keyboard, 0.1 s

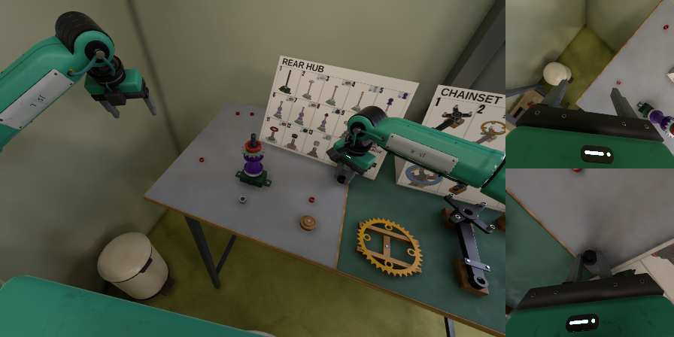R 288 545 469, 0 100 -1, -62 1 78, 27. L -318 337 524, -5 94 34, 99 0 15, 86. Base. Camera 560, 0 73 68, 100 0 0

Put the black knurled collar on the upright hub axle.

R> a7 r15 w2 i1 q2 x26
